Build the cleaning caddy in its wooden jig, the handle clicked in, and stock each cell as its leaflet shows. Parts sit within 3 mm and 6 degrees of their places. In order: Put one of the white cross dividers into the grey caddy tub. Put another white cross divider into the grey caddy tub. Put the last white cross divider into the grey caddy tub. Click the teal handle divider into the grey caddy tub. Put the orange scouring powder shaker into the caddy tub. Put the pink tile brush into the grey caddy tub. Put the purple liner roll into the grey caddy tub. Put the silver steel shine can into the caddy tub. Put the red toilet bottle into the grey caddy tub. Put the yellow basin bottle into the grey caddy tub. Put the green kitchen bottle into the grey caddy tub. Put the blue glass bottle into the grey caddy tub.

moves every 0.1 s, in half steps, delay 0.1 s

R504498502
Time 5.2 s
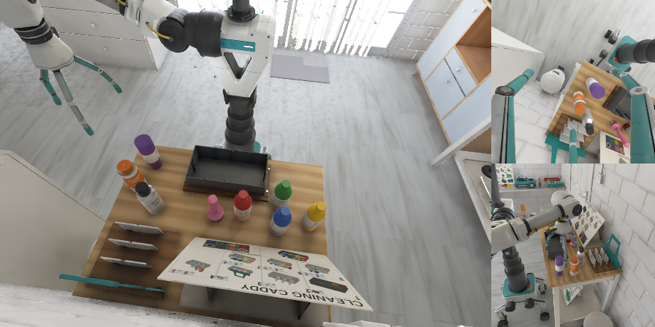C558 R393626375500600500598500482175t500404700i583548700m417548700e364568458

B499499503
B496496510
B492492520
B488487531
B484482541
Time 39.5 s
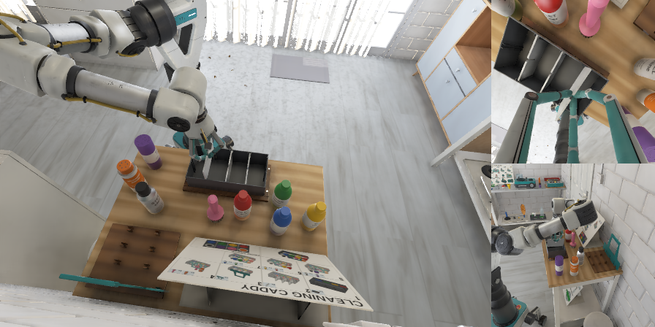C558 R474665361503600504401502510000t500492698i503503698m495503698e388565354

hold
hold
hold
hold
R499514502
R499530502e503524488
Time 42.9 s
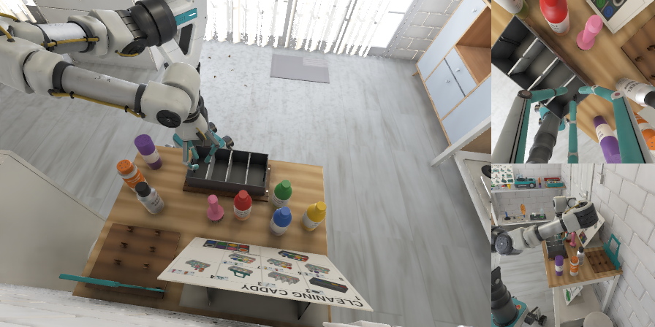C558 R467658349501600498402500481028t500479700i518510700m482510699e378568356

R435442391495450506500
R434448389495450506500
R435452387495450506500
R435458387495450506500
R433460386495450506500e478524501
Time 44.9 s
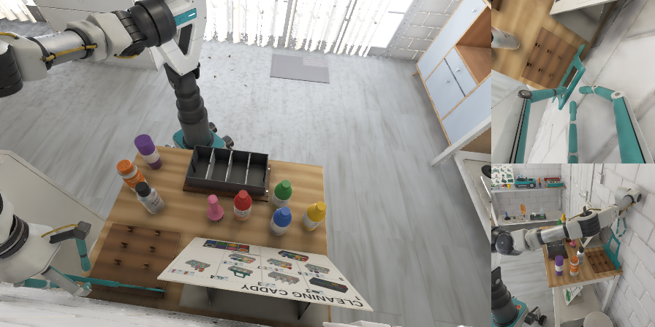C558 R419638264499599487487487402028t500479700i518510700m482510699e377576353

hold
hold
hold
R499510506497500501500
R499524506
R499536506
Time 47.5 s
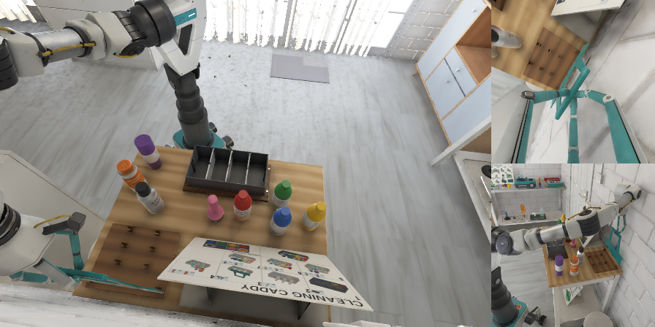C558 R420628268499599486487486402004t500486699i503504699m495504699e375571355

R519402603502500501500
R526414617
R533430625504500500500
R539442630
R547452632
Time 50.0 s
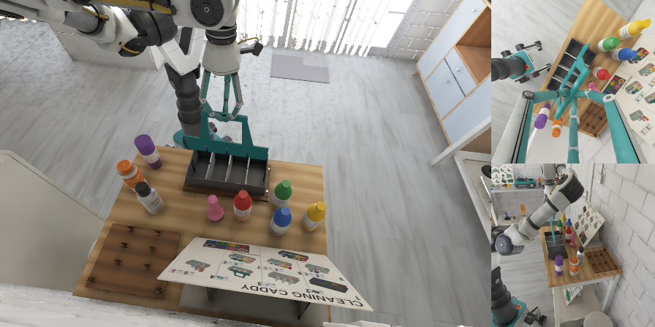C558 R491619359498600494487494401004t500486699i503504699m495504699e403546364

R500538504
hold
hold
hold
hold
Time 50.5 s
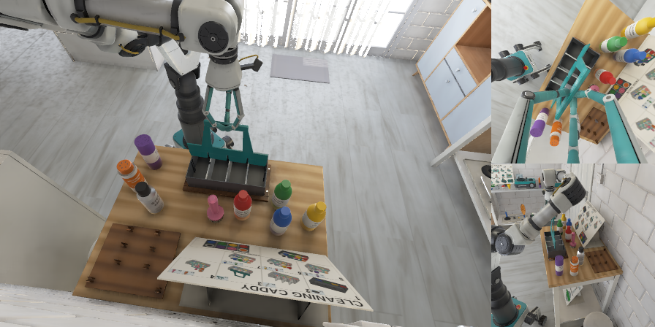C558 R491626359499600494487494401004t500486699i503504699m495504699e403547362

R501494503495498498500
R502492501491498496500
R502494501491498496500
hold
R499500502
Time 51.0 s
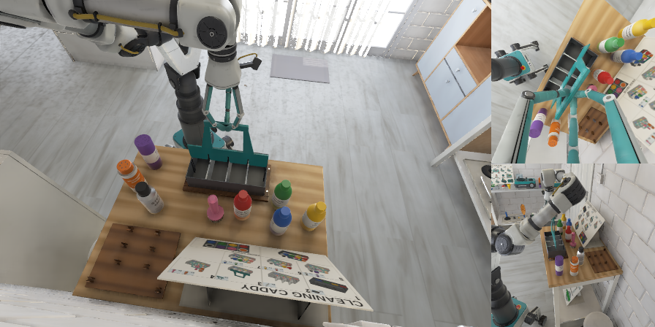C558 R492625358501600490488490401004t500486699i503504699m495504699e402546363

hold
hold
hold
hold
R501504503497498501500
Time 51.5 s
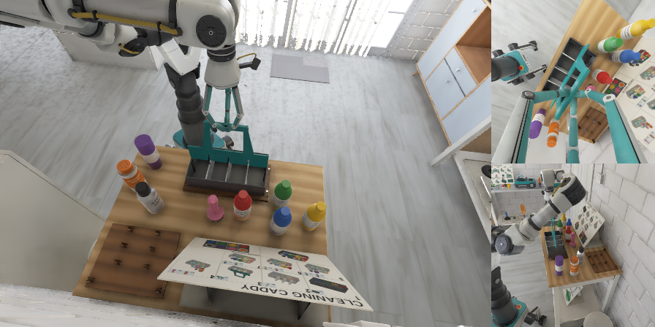C558 R491626358501599490488490401004t500486699i503504699m495504699e402546363

R501510503
R500514504
R500514504
R498514504
R499514502
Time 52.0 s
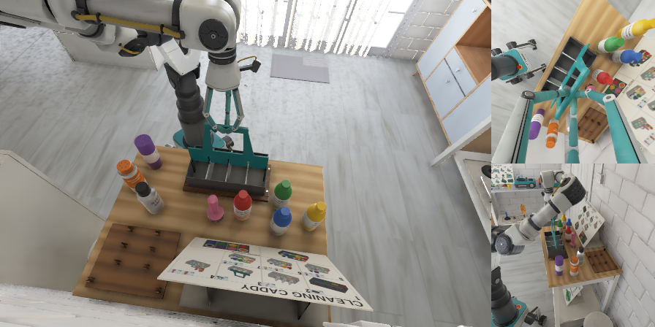C558 R491628358501599489489489401004t500486699i503504699m495504699e402547363

R501516503
R501518503
R500514504
hold
hold
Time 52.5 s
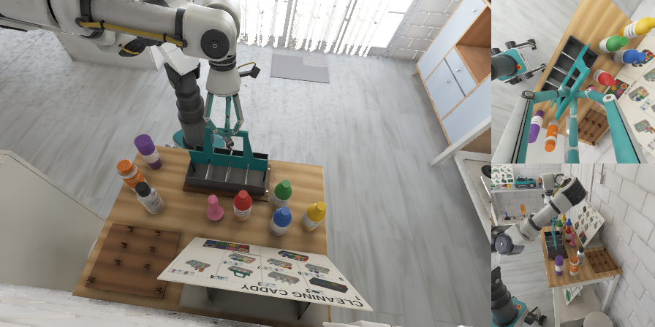C558 R491632358501599489489489401004t500486699i503504699m495504699e403548362

hold
hold
R501508503t500527489i469479481m531481482
R501520503t500539481i456472468m545473469
R499538502t500539480i455471467m545473468
R499548502i454471467
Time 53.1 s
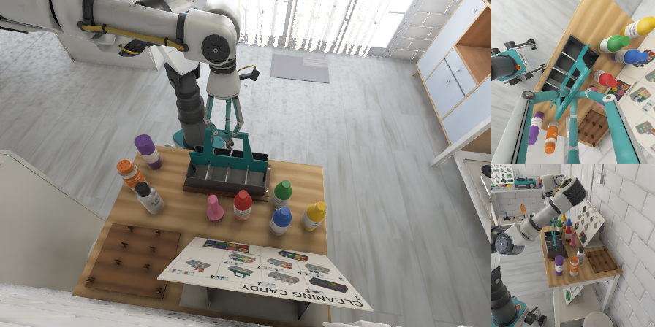C558 R492635358501599489489489401002t500488698i503504699m496504699e403548361

R499554502m545472468
R501552503t500538482e506524483
R500546504e506524483
R500538504
R498532504
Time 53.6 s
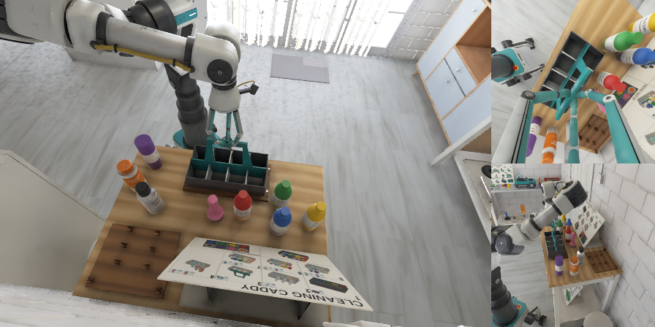C558 R491646358500599489489489401002t500488698i502504699m496504699e405552359

R498528504
R498526504
R499526502
R500526500t500537482
R500526500
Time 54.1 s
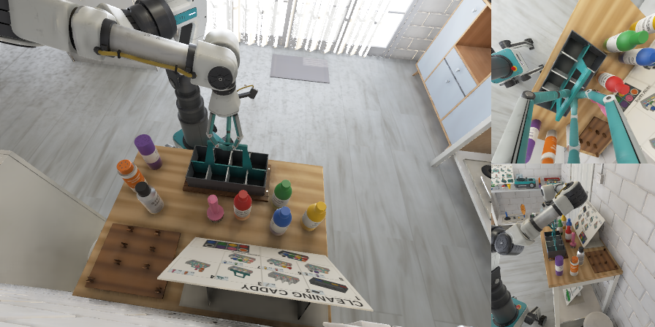C558 R492649359501599489489489401003t500489697i502505699m496505698e406553358

hold
hold
R498510499
R498498499
R498492499i455470466
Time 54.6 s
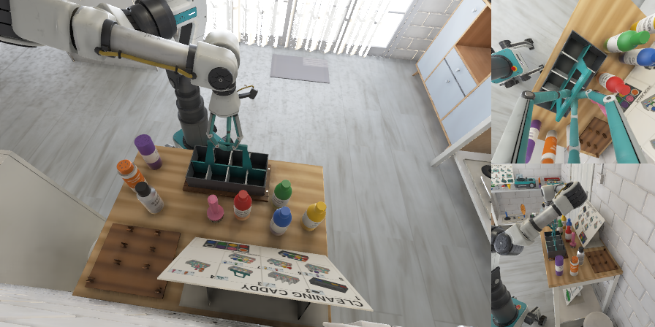C558 R492648359501599489489489401003t500489697i502505699m496505699e406553358

R498490499
hold
R499490502
hold
hold
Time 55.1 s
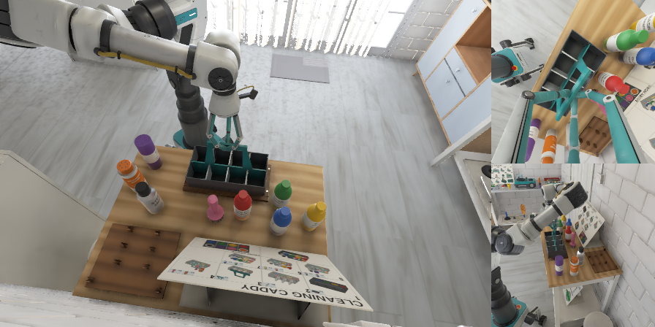C558 R491648358501599489489489401003t500489697i502505699m496505699e405552358

hold
hold
R500494504
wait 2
R500496504
R500498504
R500502504
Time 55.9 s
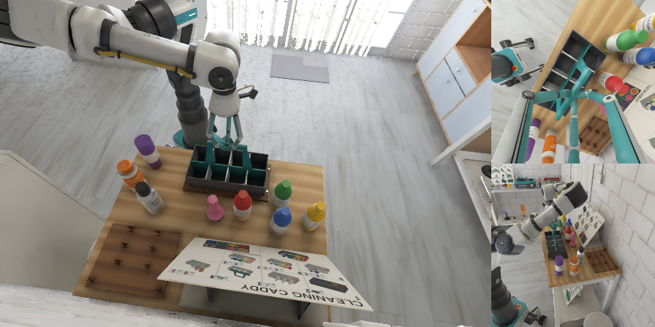C558 R491648358501599489489489401003t500489697i502505699m496505699e405552358

R500502504t500521491i473482484m527483485
Rt500502499i497498499m503498499
Rt500499500i501500500m499500500
Rt500499500i501501500m499501500
Rt500499500i501501500m499501500
Rt500499500i501501500m499501500
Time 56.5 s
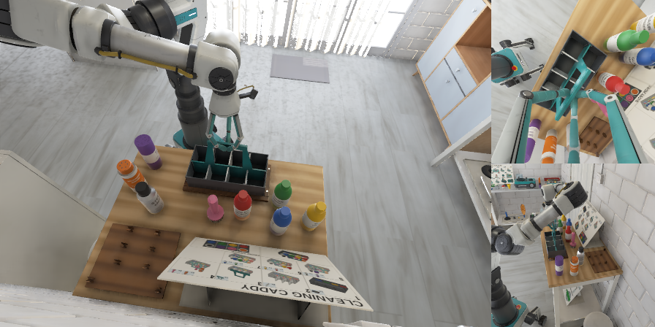C558 R492648358501599489489489401009t500485697i505507700m493507699e406552358

Rt500492501i509503500m491504500
Rt500489502i512504500m490504500
Rt500493502i510503500m492502500
Rt500499501
Rt500502500i502500500
Rt500503500
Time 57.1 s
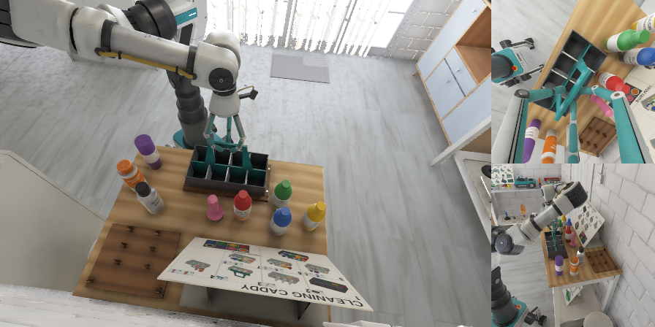C558 R491648358501599489489489401030t500477699i517511700m483510699e405552358

R501492503t500503500
R501482503
R501466503
R498450504
R498442504
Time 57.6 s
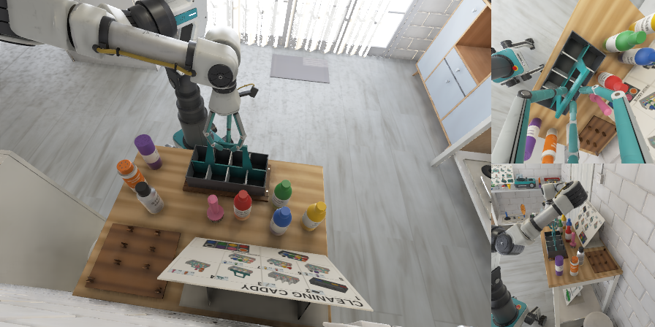C558 R491645358501599489489489401028t500480699i518511700m483510699e405551359

R500442504
R501454503
R501472503
hold
hold
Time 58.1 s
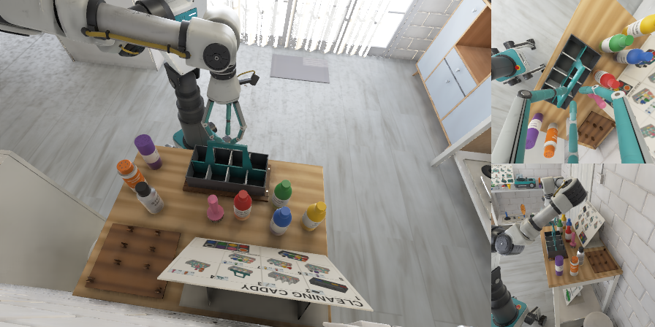C558 R491637358501599489489489401028t500480699i518511700m483510699e403549361

hold
hold
B501506503
B503516509
B506528516
B509540522
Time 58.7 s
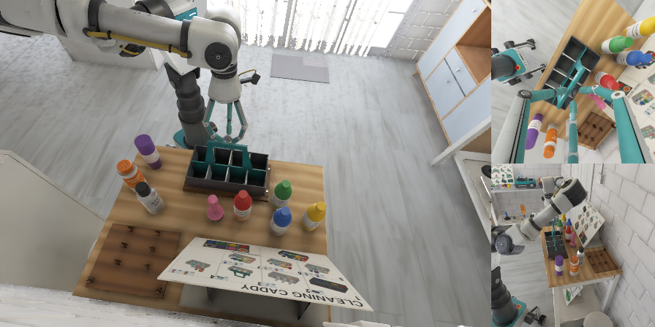C558 R495637360501599490490490401028t500480699i518511700m483510699e412548364

B511551528
B512559532
B512564535
B513566537
B513567538
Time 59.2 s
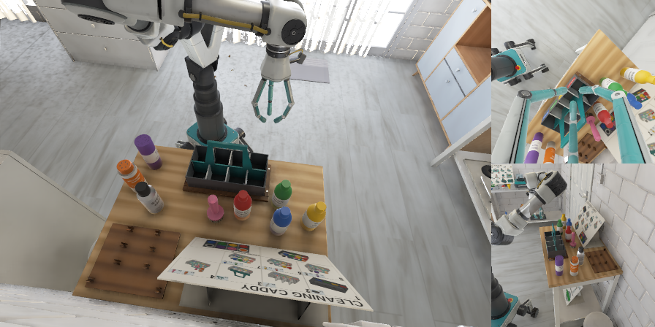C558 R533637385502599489501489401028t500480699i518511700m483510699e451548380

R496498498500498500500 B513565537
B512561535
B511554531
B510546526
B508535520
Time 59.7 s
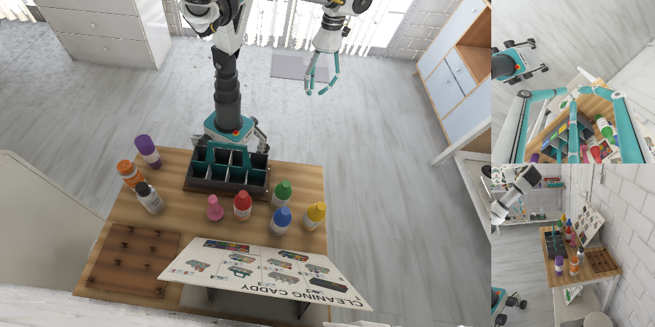C558 R570636416503599489514489402028t500480699i518511700m483510699e486549398

B505523513
B502510506
hold
hold
hold
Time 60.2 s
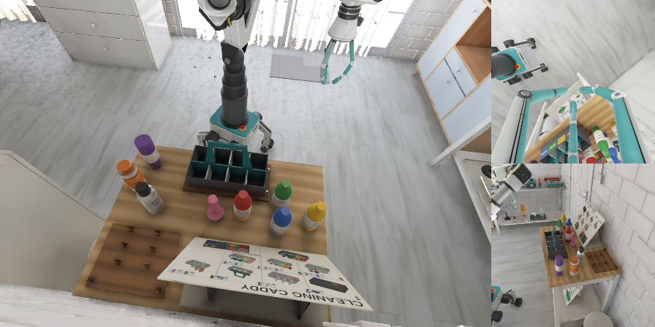C558 R579636424503599489517489402028t500480699i518511700m483510699e492549402

hold
hold
hold
hold
hold
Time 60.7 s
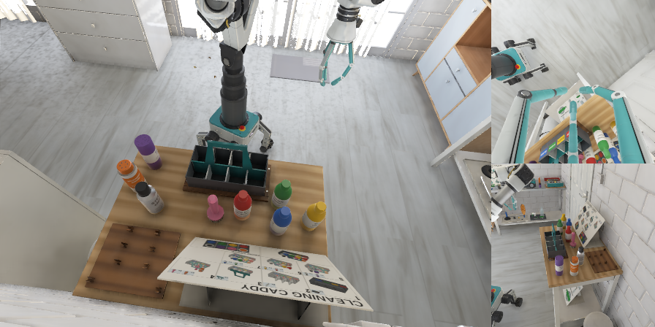C558 R579637424503599490517489402028t500480699i518511700m483510699e494549403

hold
hold
Re498492505
Re498482514
Rm499500500e495470524
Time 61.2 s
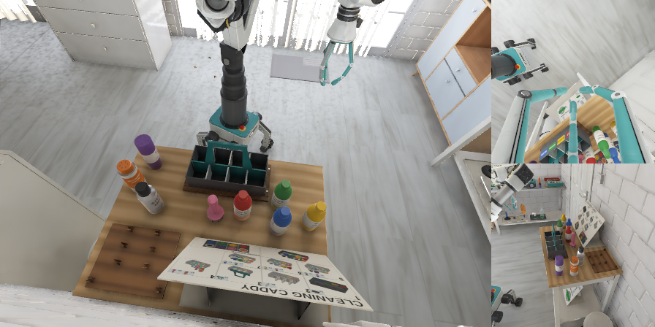C558 R579637424504599490517489402028t500480699i518511700m483510699e493547404

R486498498500504500500t500494500i505502500m494503500e485468524
R466498489500512500500t500488500i510505500m490506500e465476515
R433500474502524501500t500487500i512506500m488507500
R403502458502536501500
R382502446503544499500
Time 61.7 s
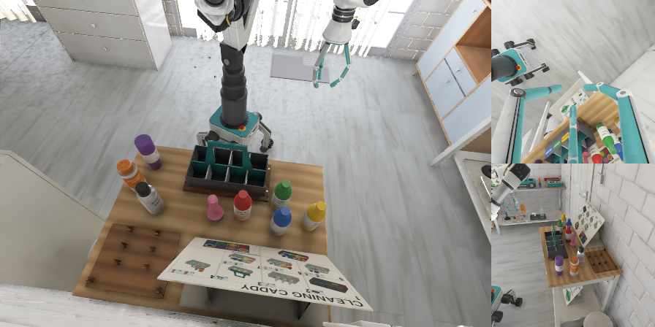C558 R571637420502599490507490401056t500466700i530517700m470517700e485543406

R370502443502548501500
R366502443504548502500
R366502441504548502500
R366504441504550502500
R366504441503550503500
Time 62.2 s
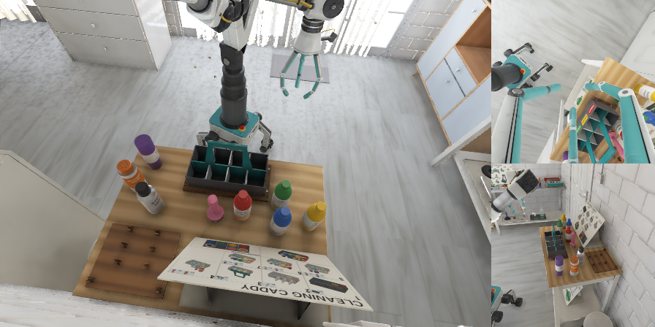C558 R544638408500600492474493404058t500465700i531517700m469518700e457553401

R371504445503548503500
R382502450503542503500
R393502455501540503500
R403502458500536504500e415584507
R408502460500534504500e421530534
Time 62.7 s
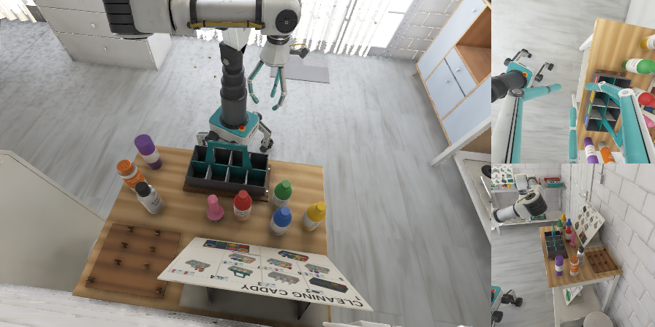C558 R521639397498600495447495416058t500465700i531517700m469518700e434575399

R408500460500534504500e418484559
R395500456501538503500e413466579
R382500450503542503500e411462589
R370502443504548502500
R365502438504550502500
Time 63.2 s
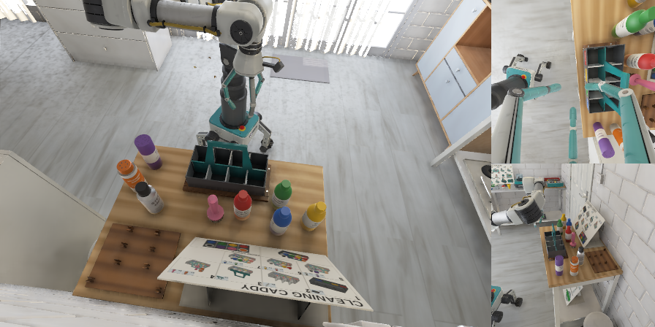C558 R497640387495600499424496435058t500465700i531517700m469518700e417570413

R363504439502550501500
R363504439502550501500
R363504439501548503500
R365504440504548502500
R365504440503550503500
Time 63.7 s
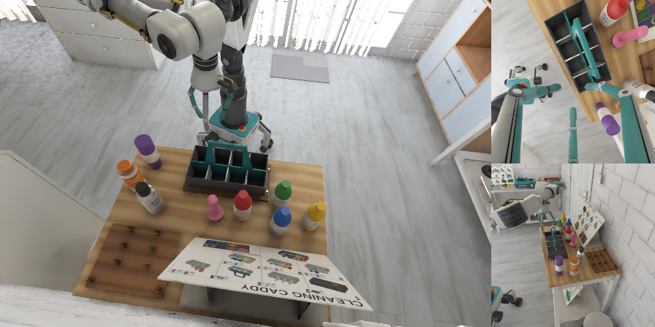C558 R472641375495600502408496461058t500465700i531517700m469518700e405566430

R365504440504550502500
R363504439501550503500
R363506439501548503500
R363508439501548503500
R365510440503548503500
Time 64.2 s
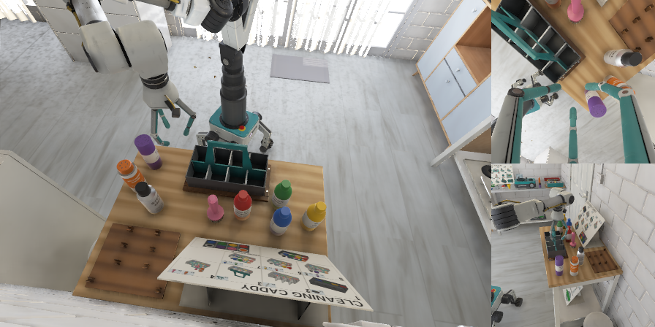C558 R445643363496600506400497495058t500465700i531517700m469518700e402566436

R365512440504550502500
R366514443502550501500
R369518445501548503500
R376524448501546503500
R405532459501536503500
